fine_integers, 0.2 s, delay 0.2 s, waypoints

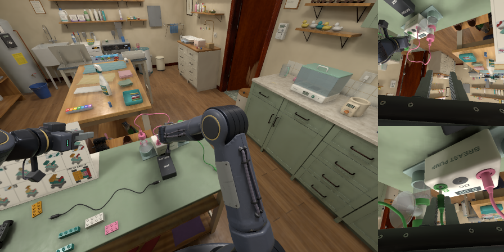R 673 -128 115, 69 -20 -69, 27 96 -1, 12. L 516 193 351, 71 -42 -56, 51 86 0, 31. Base. Camera 54 -26 692, 73 -24 -64, -32 -95 0
67316,-12795,11454,3112,23178,-1435,1220,51626,19309,35094,5780,21014,-3082,3051,0,0,0

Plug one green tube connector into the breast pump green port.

67341,-12775,10510,3082,23234,-1461,0,51635,19266,35183,5744,21073,-3044,3051,61,-63,1
